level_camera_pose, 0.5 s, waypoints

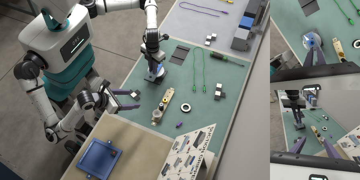R -82 1066 698, 66 63 40, 52 0 -85, 80. L 24 1158 938, 0 100 0, 71 0 -70, 16. Base. Camera 1243, -5 82 57, 100 6 0
R480766424566563540552500415080 L506789485500600500571500430016 B500500500

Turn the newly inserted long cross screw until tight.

L506790485501600500596499471000
